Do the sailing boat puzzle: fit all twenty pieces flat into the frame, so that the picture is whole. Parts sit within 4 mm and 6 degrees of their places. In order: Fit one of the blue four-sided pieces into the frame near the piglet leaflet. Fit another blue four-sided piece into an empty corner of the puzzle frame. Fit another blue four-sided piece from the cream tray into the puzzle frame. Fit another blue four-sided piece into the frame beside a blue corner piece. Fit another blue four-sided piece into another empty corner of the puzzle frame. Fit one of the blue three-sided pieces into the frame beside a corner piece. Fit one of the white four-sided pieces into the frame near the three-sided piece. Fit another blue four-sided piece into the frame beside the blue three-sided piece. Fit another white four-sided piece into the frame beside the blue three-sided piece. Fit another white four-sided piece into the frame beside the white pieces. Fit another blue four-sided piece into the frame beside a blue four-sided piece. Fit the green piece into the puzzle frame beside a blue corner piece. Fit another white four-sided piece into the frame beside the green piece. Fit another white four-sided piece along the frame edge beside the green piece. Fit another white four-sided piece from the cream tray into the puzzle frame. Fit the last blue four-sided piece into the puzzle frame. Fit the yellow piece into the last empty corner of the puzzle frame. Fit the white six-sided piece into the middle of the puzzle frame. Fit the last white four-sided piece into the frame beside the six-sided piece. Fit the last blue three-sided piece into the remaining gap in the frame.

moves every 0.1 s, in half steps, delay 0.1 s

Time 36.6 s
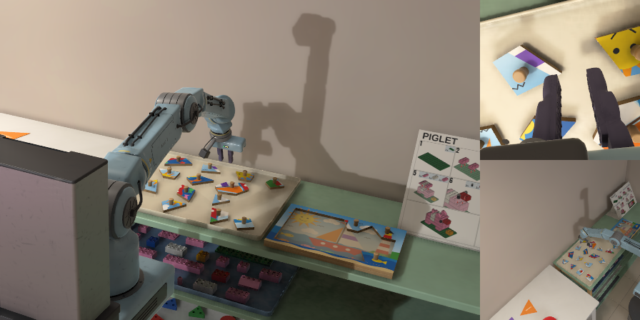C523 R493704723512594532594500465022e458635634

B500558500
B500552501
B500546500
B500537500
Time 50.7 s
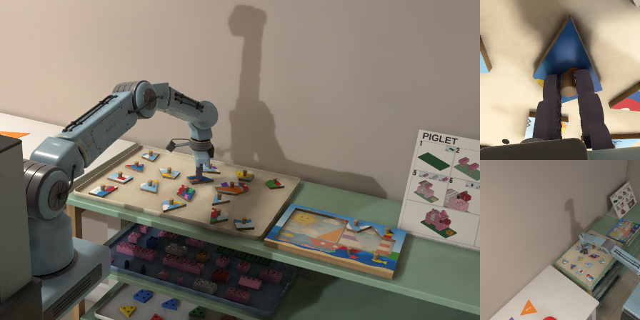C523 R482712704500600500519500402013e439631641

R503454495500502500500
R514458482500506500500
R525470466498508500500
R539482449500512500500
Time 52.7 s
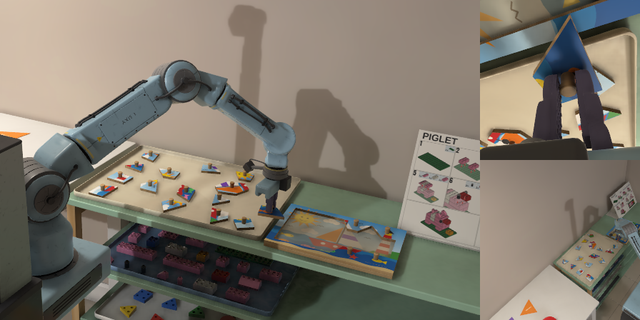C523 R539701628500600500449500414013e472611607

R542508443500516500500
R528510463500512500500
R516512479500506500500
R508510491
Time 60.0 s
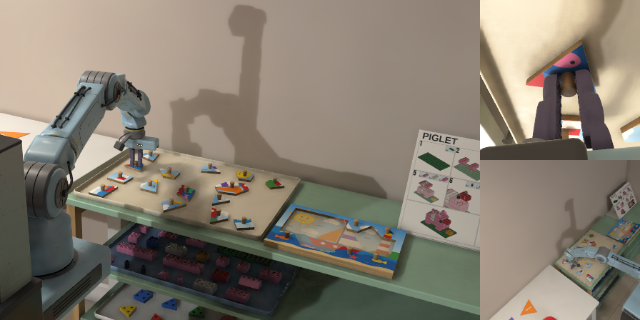C523 R428712720500600500599500484013e415628646

R507452495500504500500
R519456485500512500500
R534468472500522500500
R551484457500532500500
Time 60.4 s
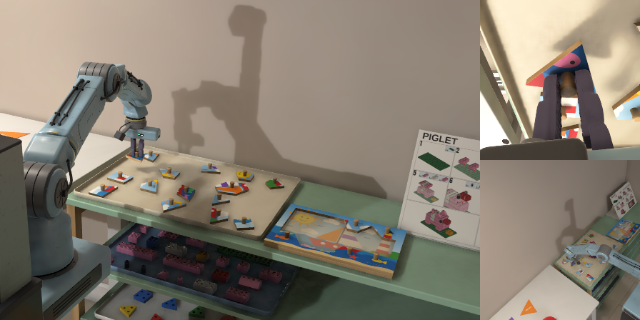C523 R432702717500600500597500474013e417619643

R568494446500542500500
R580500436500552502500
R585500429500558502500
R593500425498560500500
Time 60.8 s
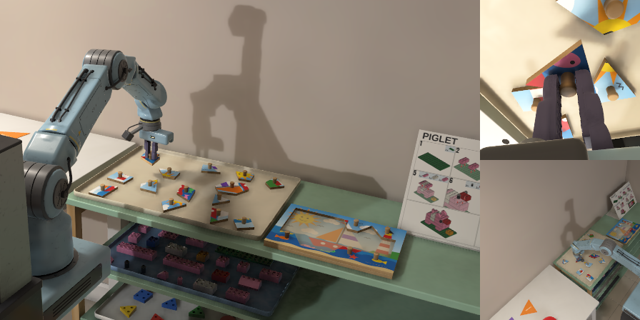C523 R447701705499600500583501445013e424609637

R592500427498558500500
R592500427498558500500
R593498425500560500500
R592500427500558500500
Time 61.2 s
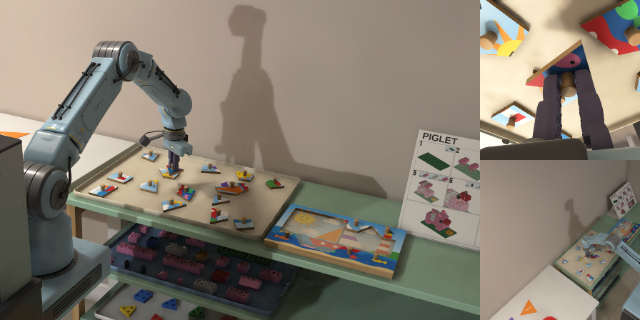C523 R467701689500600500551500414013e432603631

R592500427500558500500
R590500428498558500500
R590500428498558500500
R592502429500558500500
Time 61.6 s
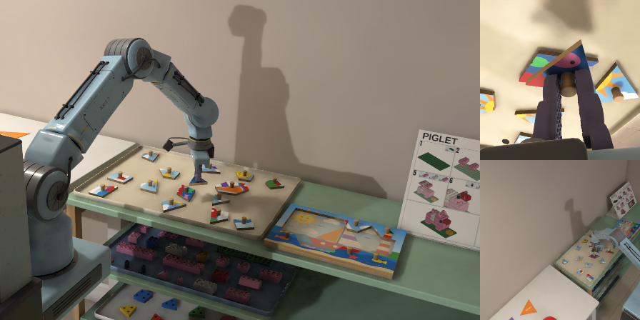C523 R487701672500600500508500400013e441602626

R592502427500558500500
R592500427500558500500
R592500429500558500500
R592500427500558498500
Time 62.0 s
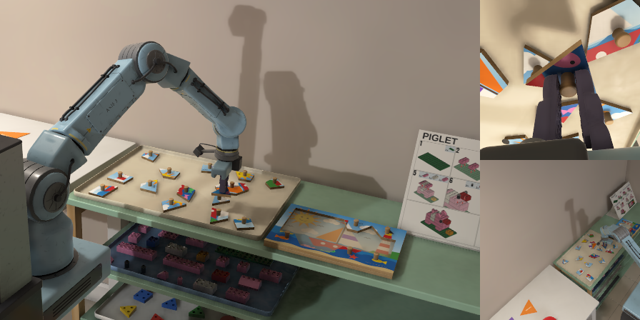C523 R507701656500600501463501407013e451604621

R594500427500560500500
R594500427500560500500
R595500425500560500500
R590500426500558500500
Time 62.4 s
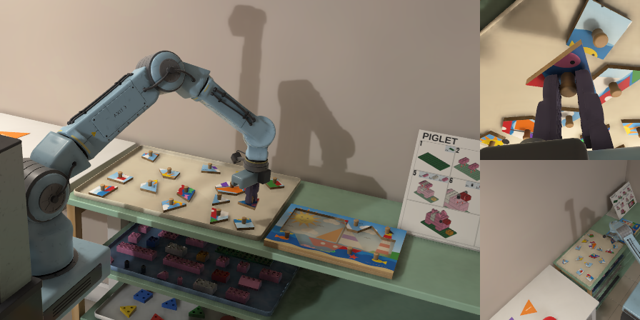C523 R528701639500600501426501433013e463609616

R595500425498558500500
R594502427500558498500
R587502432500554498500
R573504439500548500500
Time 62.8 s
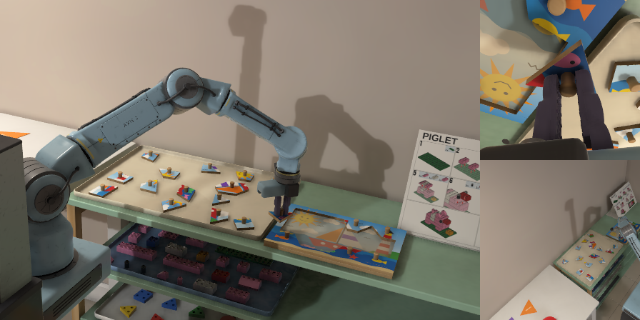C523 R548701623501600501404501472013e475619609

R558508453500538500500
R541510467500526498500
R524512482500514498500
R510508492500506500500
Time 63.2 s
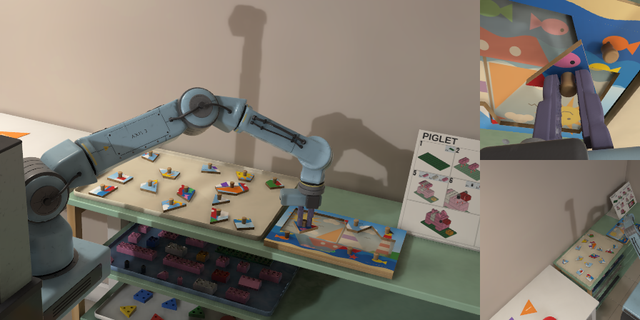C523 R560703614501600501400501497013e482627603

hold
hold
hold
R502510500
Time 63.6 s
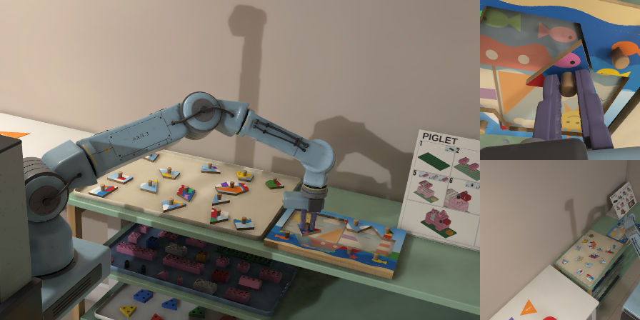C523 R560704613501600501400501498013e483627603

R502520500
R502524500
R500520498
R500516498
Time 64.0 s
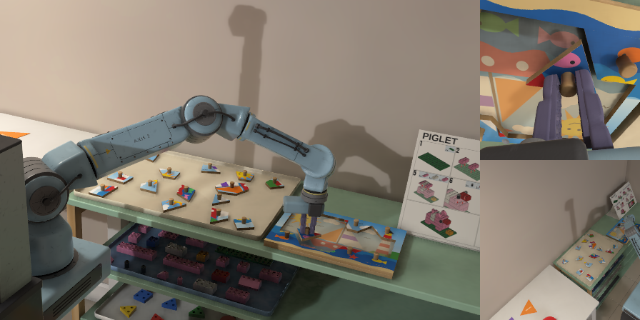C523 R560708613501600501400501498013e484630603

R500512500
R496510499
R495510497
R496506497
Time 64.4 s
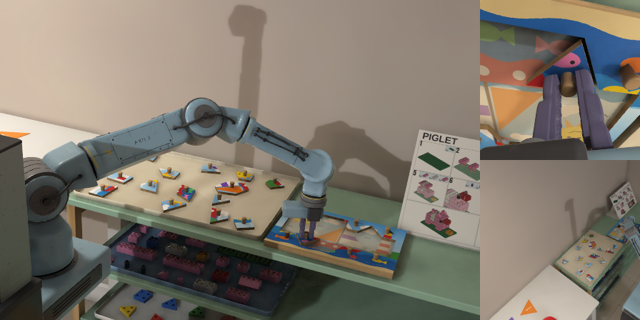C523 R560711613501600501400501498013e484631604

R498504500500500500510
R498502500500500500509
R500502500
hold
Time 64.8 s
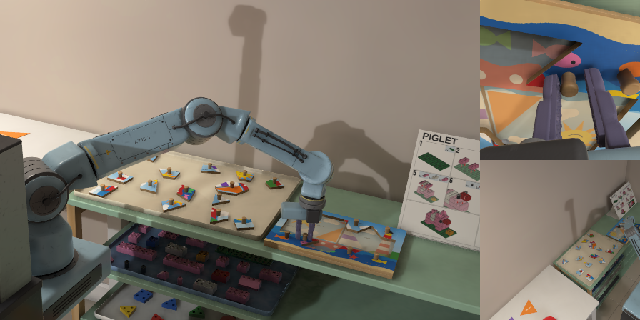C523 R560711612501600501400501498022e484631604

hold
R502496500
R504492499
R502488498
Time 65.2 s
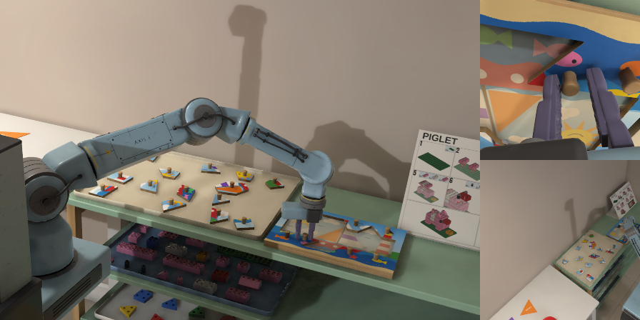C523 R560711612501600501400501498022e484631603

R500482500
R493474507500498500500
R482470511500496500500
R464476519500494500500
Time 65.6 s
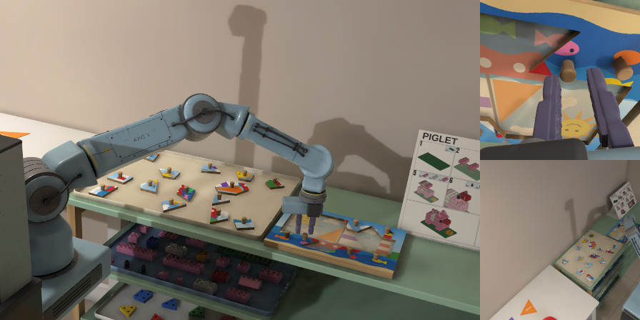C523 R558706613501600501400501497022e482626604

R447486530500494500500
R431494541498492502500
R417498549498488502500
R408500551500486500500
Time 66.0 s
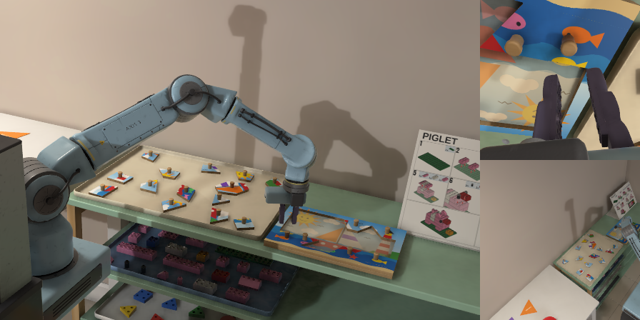C523 R544704622501600500401501490022e471617612

R408498551500488500500
R413498548500488502500
R426502542500490502500e445478532
R442504533500492502500
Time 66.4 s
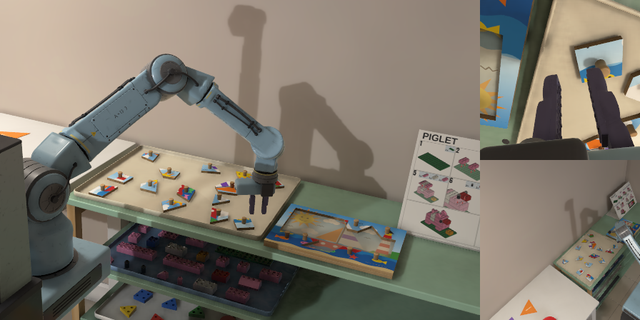C523 R525704632501600501402501481022e457609620

R456508524498494502500
R477512512
R491514506
hold
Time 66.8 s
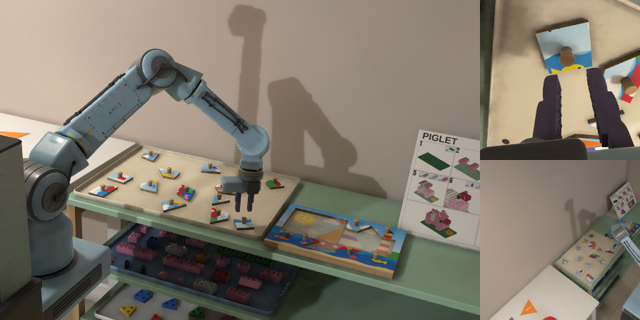C523 R519706636500600500402500478022e453608623

R500502500
R500500500
hold
R500502498
R503510495
R504518491
